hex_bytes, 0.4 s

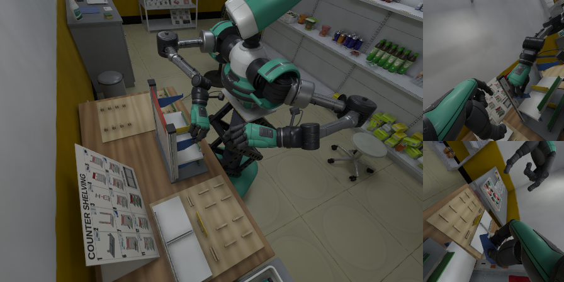R -14 590 521, -34 91 -25, 39 -11 -92, 0, tips 15 39 124, 23 51 125, 6 52 125, -10 43 56, -22 42 51. L 126 484 428, -49 85 21, 86 51 -5, 47, tips 16 -4 123, 15 -89 124, 6 -44 74, -10 -40 66, -21 -39 60. Base. Camera 1582, 7 75 66, 100 -9 0

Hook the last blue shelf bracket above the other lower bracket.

80C7F583A80682A803FFB800800800800800800800800800800800800800800800800800800800800800832800800800800800800800800800800800800800800800800800800
